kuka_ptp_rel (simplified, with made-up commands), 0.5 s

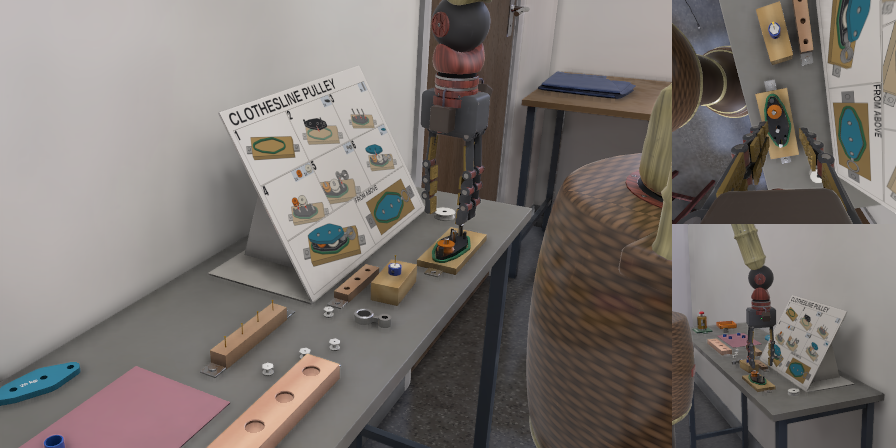R joints 3 7 46 108 1 19 -109, 433 -20 862, -1 0 -100, 97 25 -1, 49. Torso joints 266. Camera -269 751 1264, 73 -57 -39, -61 -79 0

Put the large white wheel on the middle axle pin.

PTP_REL {A1 7.81, A2 8.06, A3 -3.88, A4 -10.64, A5 -0.59, A6 6.57, A7 29.53}
GRIP(52.5)
